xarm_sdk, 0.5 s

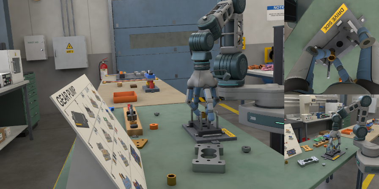R 374 -99 931, 0 -1 -100, 86 -50 1, 16, tips 0 -17 157, 98 0 155, 0 18 157, -98 0 155. Base. Camera 1162 625 1177, -57 -81 -16, -81 58 -6
arm.set_servo_cartesian([373.7, -99.0, 930.8, 179.7, 0.3, 59.7])
arm.set_gripper_position(83)
arm.move_thumb(0.0, -17.0, 156.9)
arm.move_index(97.6, 0.0, 155.5)
arm.move_middle(0.0, 17.6, 157.0)
arm.move_ring(-97.6, 0.0, 155.4)
base.move(0.0, 0.0, 0.0)

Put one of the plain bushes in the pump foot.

arm.set_servo_cartesian([374.1, -99.2, 918.5, 179.4, 0.0, 59.7])
arm.set_gripper_position(5)
arm.move_thumb(0.0, -5.9, 151.7)
arm.move_index(97.2, 0.0, 155.7)
arm.move_middle(0.0, -0.4, 147.2)
arm.move_ring(-97.2, 0.0, 155.6)
